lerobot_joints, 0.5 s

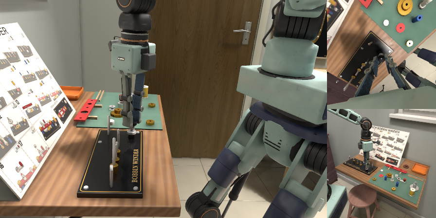R joints -41 61 -73 118 70 63 170, 443 -97 871, 0 0 -100, -85 -53 0, 23. Torso joints 359. Base. Camera 689 492 1137, -46 -81 -35, -88 47 7
{"j1.pos": -40.7, "j2.pos": 61.3, "j3.pos": -73.1, "j4.pos": 117.8, "j5.pos": 70.1, "j6.pos": 63.5, "j7.pos": 170.2, "grip.pos": 17, "t1.pos": 359.1, "forward.pos": 0.0, "left.pos": 0.0, "turn_left.pos": 0.0}

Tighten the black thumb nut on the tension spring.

{"j1.pos": -38.8, "j2.pos": 57.0, "j3.pos": -68.9, "j4.pos": 117.9, "j5.pos": 66.5, "j6.pos": 58.7, "j7.pos": 132.4, "grip.pos": 28, "t1.pos": 360.3, "forward.pos": -0.1, "left.pos": 0.2, "turn_left.pos": 0.0}
